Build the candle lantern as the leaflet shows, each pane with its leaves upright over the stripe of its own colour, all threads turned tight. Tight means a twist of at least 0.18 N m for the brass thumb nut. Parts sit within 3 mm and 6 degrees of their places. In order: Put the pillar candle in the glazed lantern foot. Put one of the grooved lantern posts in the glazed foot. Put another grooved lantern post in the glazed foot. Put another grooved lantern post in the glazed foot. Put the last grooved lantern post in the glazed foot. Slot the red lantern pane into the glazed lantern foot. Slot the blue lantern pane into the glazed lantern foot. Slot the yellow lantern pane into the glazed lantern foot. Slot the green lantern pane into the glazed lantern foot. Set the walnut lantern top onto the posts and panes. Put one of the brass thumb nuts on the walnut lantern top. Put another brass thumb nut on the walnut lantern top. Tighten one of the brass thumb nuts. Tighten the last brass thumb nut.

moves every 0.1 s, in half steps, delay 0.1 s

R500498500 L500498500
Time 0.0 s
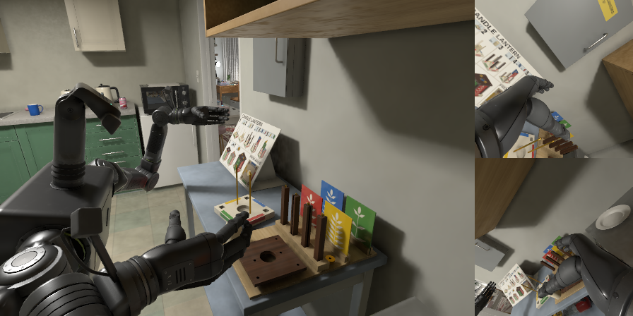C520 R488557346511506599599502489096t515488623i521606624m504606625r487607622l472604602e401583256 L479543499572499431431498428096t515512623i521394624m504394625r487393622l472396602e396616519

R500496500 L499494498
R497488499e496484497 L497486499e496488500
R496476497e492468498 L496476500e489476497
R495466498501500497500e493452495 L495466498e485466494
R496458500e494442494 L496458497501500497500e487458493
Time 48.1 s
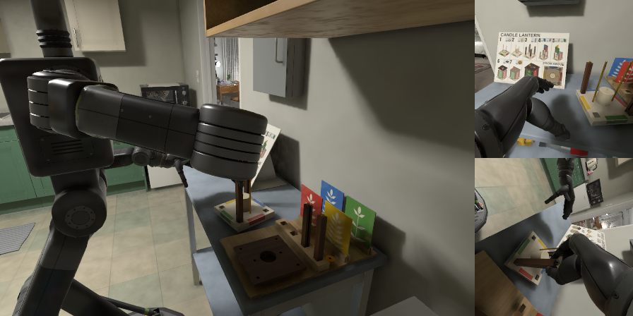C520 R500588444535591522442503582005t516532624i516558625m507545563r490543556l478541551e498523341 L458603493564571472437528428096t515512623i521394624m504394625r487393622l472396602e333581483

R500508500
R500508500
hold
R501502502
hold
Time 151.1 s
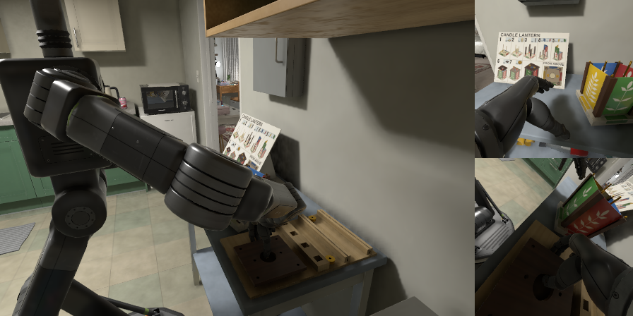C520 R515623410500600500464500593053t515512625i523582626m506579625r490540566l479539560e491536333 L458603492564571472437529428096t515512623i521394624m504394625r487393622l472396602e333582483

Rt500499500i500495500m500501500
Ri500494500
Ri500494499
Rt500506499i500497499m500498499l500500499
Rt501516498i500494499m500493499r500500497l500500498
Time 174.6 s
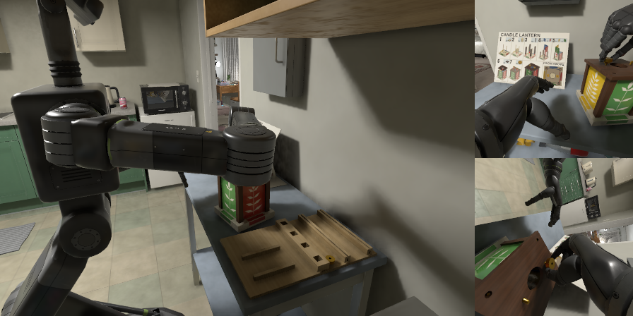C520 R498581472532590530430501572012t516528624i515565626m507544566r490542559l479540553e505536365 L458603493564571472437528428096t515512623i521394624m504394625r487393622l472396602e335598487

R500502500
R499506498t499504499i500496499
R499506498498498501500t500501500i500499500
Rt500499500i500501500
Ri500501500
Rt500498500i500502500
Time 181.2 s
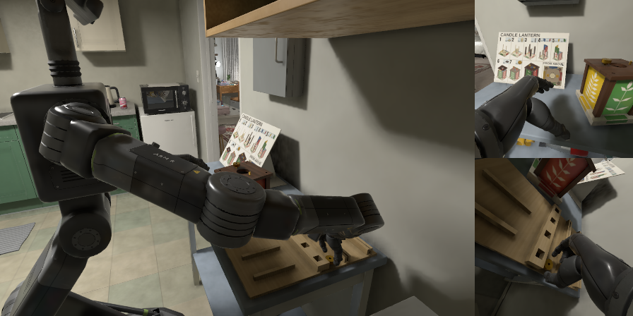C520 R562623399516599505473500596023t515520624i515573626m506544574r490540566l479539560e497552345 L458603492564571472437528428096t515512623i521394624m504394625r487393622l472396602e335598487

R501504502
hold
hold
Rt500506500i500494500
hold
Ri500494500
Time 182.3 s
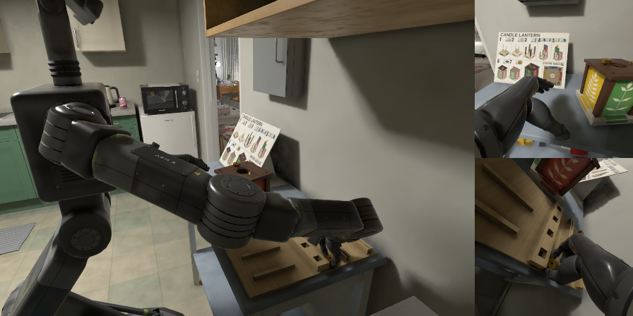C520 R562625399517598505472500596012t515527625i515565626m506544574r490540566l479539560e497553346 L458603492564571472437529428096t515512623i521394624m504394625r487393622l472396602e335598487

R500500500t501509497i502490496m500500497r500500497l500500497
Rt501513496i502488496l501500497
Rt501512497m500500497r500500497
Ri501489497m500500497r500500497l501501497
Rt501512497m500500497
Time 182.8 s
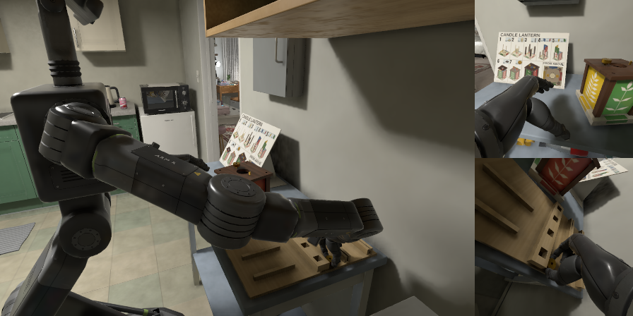C520 R562625399517598505473500596010t515528624i516562625m506544571r490540563l479539557e497553346 L458603492564571472437528428096t515512623i521394624m504394625r487393622l472396602e335598487

Rm500500497r500500497l500500498
Rm500500497r500500497l500500498
R499496503
R499488503m500500497r500501498l500501498
R499474503
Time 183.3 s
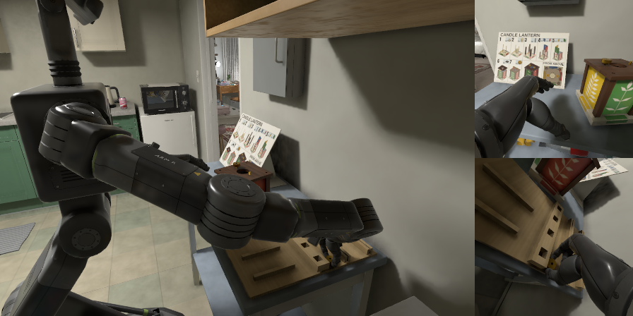C520 R562625399517598505473500596010t515528624i515562625m507544567r490540559l479540553e497553346 L458603492564571472437529428096t515512623i521394624m504394625r487393622l472396602e335598487

R500452500500498500500
R500428500m500501498r499501499l500501499
R499402503e503448473
R499382503
R499372503t502512497r500501499
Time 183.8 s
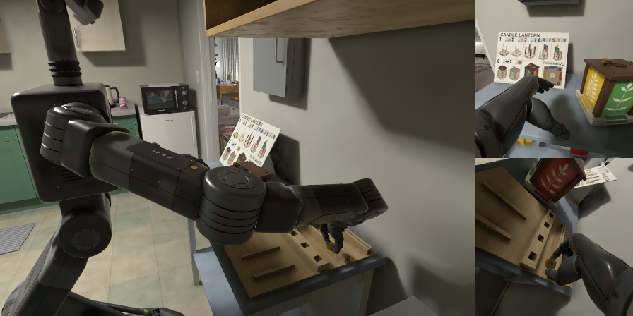C520 R562611399517598505472500596011t515528624i515562625m507545563r490541557l478541551e497546341 L458603492564571472437528428096t515512623i521394624m504394625r487393622l472396602e335598487

R496372505
R487382514498498501500
R476398527500494500500
R459426546500488500500e504468500
R444448563501484502500e505476504
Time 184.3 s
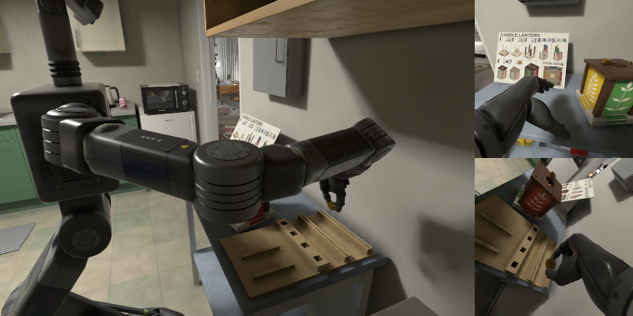C520 R559581401517598505470500595011t515528624i515562625m507545563r490542556l478541551e497535337 L458603492564571472437529428096t515512623i521394624m504394625r487393622l472396602e335598487

R429472581499480503500e506486510
R417488594500478500500
R411496600500476500500
R410496601500476500500
R411498600501476502500e516500541
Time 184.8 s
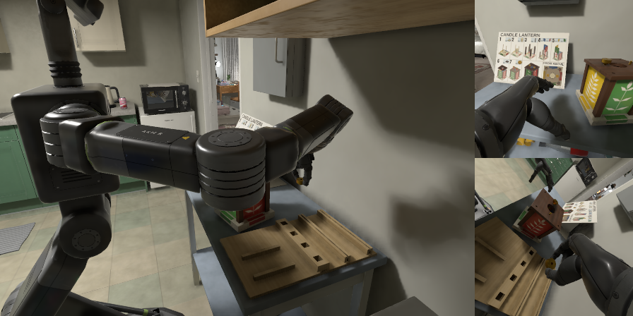C520 R541574421516598508454500589011t515528624i515562625m507545563r490542556l478541551e499532340 L458603492564571472437528428096t515512623i521394624m504394625r487393622l472396602e335598487

R410500601501476502500e517496548
R412500597500478500500
R418500591500478500500
R428500579502480499500
R442506564503484501500
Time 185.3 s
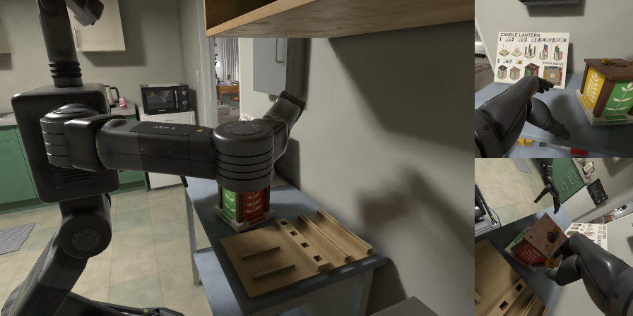C520 R519574446514599510437501577011t515528624i515562625m507545563r490542556l478541551e503532353 L458603493564571472437528428096t515512623i521394624m504394625r487393622l472396602e335598487

R460514543501490502500
R477520524500494500500
R490516510500496500500e500500509
R497506504
hold
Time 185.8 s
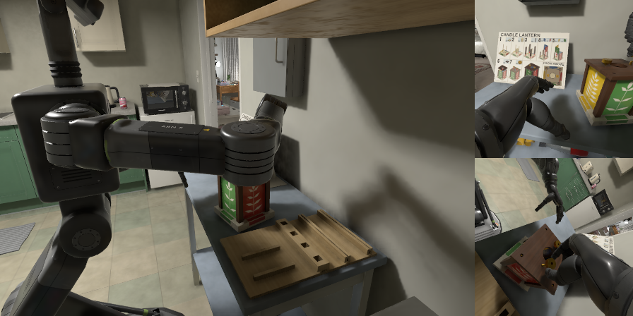C520 R509578456513599512430500571011t515528624i515562625m507545563r490542556l478541551e505534361 L458603493564571472437528428096t515512623i521394624m504394625r487393622l472396602e335598487

hold
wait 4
R501500497
hold
hold
hold
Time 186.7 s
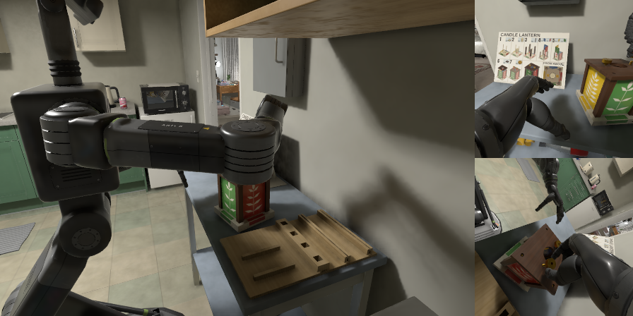C520 R509578456512599512430500571011t515528624i515562625m507545563r490542556l478541551e505533361 L458603493564571472437528428096t515512623i521394624m504394625r487393622l472396602e335598487

R501502502
R501506502
R500510500501500502500
R500510500
R500510500
R500510500
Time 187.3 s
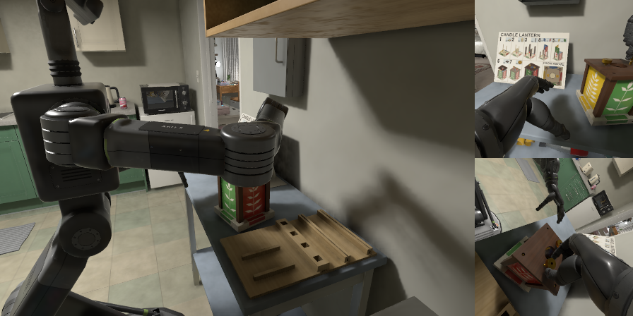C520 R509580456512599512430499571011t515528624i515562625m507545563r490542556l478541551e505535361 L458603493564571472437528428096t515512623i521394624m504394625r487393622l472396602e335598487

R500508500
hold
hold
hold
R501502502494500501500
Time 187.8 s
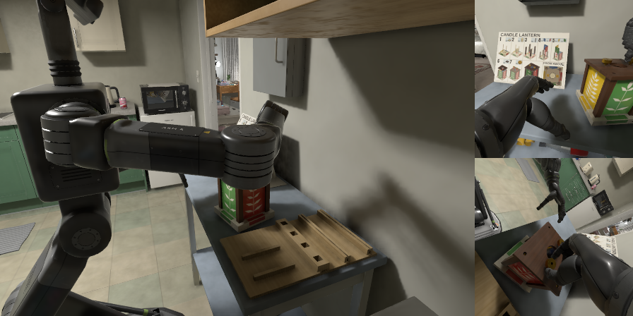C520 R509582456512599512430499571011t515528624i515562625m507545563r490542556l478541551e505535361 L458603493564571472437528428096t515512623i521394624m504394625r487393622l472396602e335598487

R501504502492502502500t501510498i501492498
R499504503494500501500t500503499i500497499
Rt500499500i500501500
R500500500498500501500t500499500
Rt500499500i500502500
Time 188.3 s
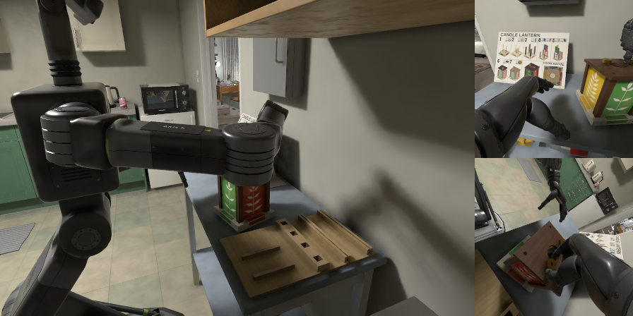C520 R509582456511599508430502571013t515526624i515563625m507545563r490542556l478541551e505535363 L458603493564571472437528428096t515512623i521394624m504394625r487393622l472396602e335598487

Rt500498500i500503500
Rt500496500i500506500m500500502r500499501l500499501
Rm500501504r500497503l500499504
Rt500499500m500498507r500499506l500499503
Rm500498508r500499505l501499506
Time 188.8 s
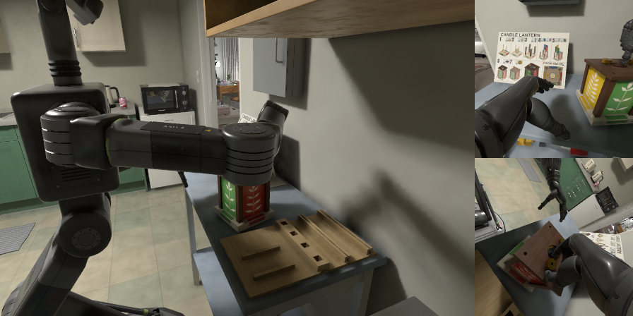C520 R509583456510599508430502572019t515523624i515569625m507545565r490541558l478541553e505535364 L458603493564571472437528428096t515512623i521394624m504394625r487393622l472396602e335598487

R500498500m500499506
Rm500499503r500500502l501499504
Rm499500502r500500502l500500502
Rr500500502l500500501
R500498500m500501501r500500502
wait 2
Lm500501500
Li498500500m500515500r500508501l500502501
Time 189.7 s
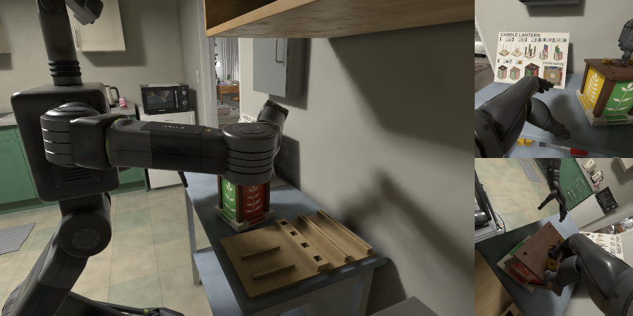C520 R509582456510599508430502572019t515523624i515570625m507544574r490540566l479539559e505535364 L458603493564571472437528428096t515512623i521394624m504394625r487393622l472396602e335598487

Li496500500m500547485r500538496l502520507
Li495500500m501555465r502563471l505551498
Lm502541453r502553450l507562471
Li498500500m502517465r502526452l505541452
Lr501504473l502514462
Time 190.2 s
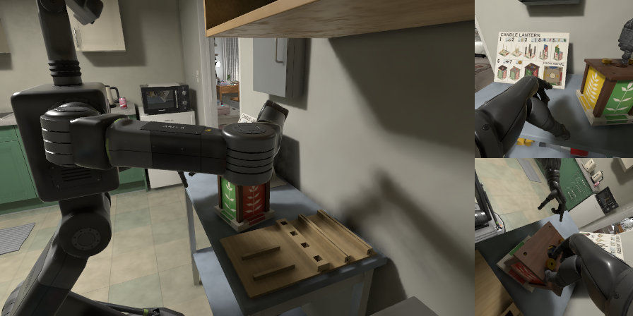C520 R509582456510599508430502572019t515523624i515570625m507544574r490540566l479539559e505535364 L458603493564571472437528428072t515512623i516396624m505454584r489459583l478458589e335598487

Lm501501495l500500485
Ll501500497
R500492500 L504500500t500495501i500505501m500500499r500500499l500499497
R500480500 L512504498498502501500t500489501i500511501
R500472500500496500500 L527510494495506503500t500488501i500512501l500499498
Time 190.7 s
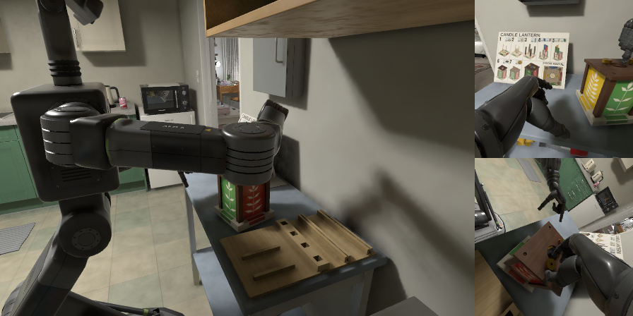C520 R509582456510599508430502572019t515523624i515570625m507544574r490540566l479539559e505535364 L458603493564571472437528428070t515511623i515396624m507456575r490460567l479462561e335598487

R500474500498486501500 L543516490489510504500t500487500i500513500
R501482502497472502500 L557524487485512506500t500489500i500506500
R503492501493454504500 L569528484483516507500t500494500i500506500
R503496501491436505500e502492570 L575530483482518508500t500496500i500504500
R503496501490422506500 L577530482480518509500t500493500i500509500m500500498r500500498l500500499
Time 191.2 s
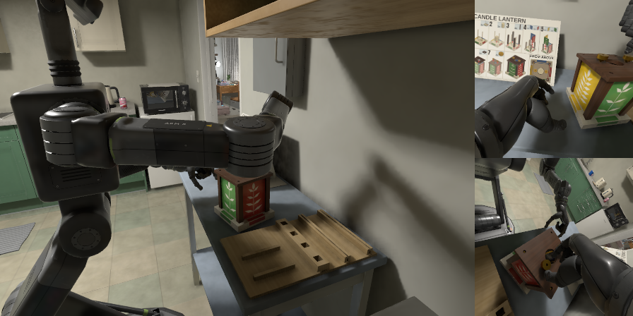C520 R509577456507600507415502552019t515523624i515570625m507544574r490540566l479539559e506533369 L471609489557570457428517433043t515493624i516413625m506456574r490460566l478461560e348602494

R501494502489422504500 L573530482482516508500t500499500i500501500m500501500r500500499l501500500
R500494500489428504500 L571528483483516507500r500500501
R499496498490442503500 L561526482485514506500m500500501r500500501
R499498498494462501500 L548520483487510505500
R499498498496480500500 L533518481492506502500
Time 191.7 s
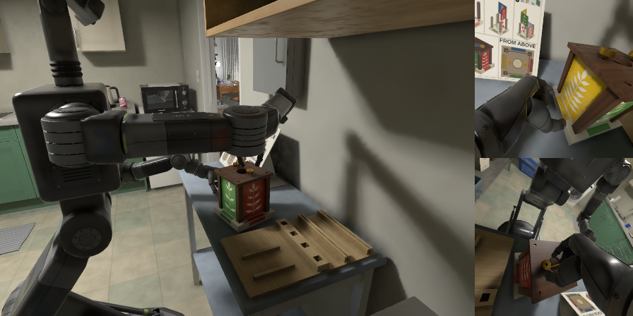C520 R510576456500600501400500495019t515523624i515570625m507544574r490540566l479539559e504532391 L489617484545566440419503442040t515491624i516415625m506457574r490460566l479461560e369604504

R498496497498492501500 L523516480497502502500
R498498497 L513516482
L505514488500500500500
L502512495
L499510498
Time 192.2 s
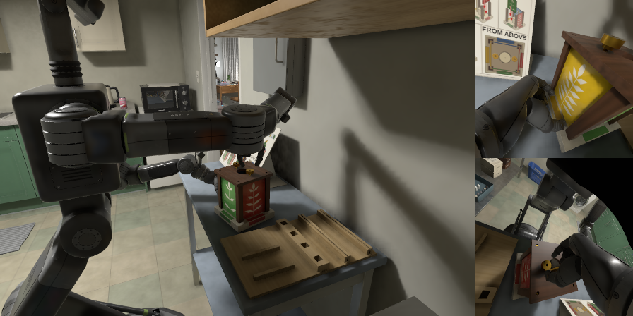C520 R510576456499600500401499489019t515523624i515570625m507544574r490540566l479539559e503531394 L493621480543564437418500443041t516491624i516415625m506456574r490460566l479461560e375605503

hold
Lt498500500i499499500
L499506498t497500500
Li498499500
Lt497500500
Lt496499500
Rt500496501i500505501m499500504
Rt500486502i500517502m499505523 Li498498500
Rt500475501i504526501m498528544 Lt496499500
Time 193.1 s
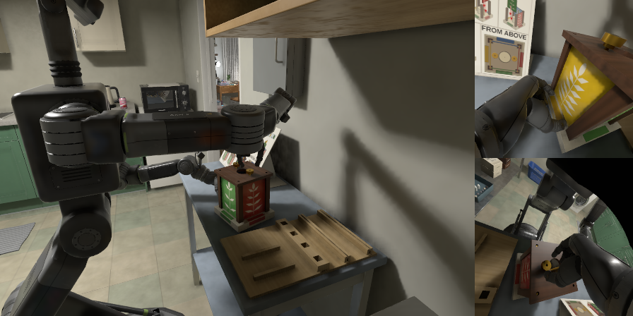C520 R509576456499600500401499489023t515521625i515574626m506543577r490540566l479539559e503531394 L493622480544564437418500443041t516492624i516415625m506456574r490460566l479461560e375605503

Rt501473498i506525498m498551544 Li498498500
Rt500478496i506519496m499549526 Lt496499500i498498500
Rt500488497i505509497m503532507 Lt495499500
Rm502518500
hold
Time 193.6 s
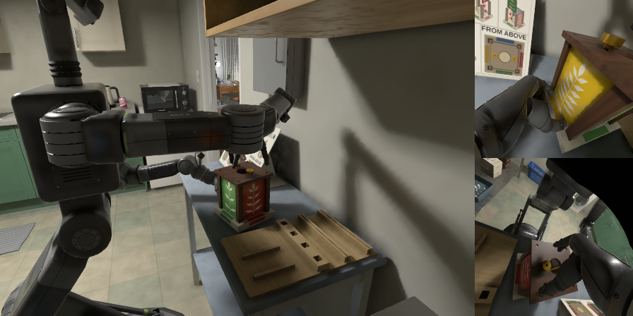C520 R509576456499600500401499489096t515489623i522601626m505598626r490540566l479539559e503531394 L493621480544564437418500443041t516492625i515415626m506456574r490460566l479461560e375605503

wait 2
Li498497500
Lt495500499
hold
Li499497499
Lt499495500i500503500m500500499r500500499l500500499
Lt500493501i501506500m500500497r500500497l500500497
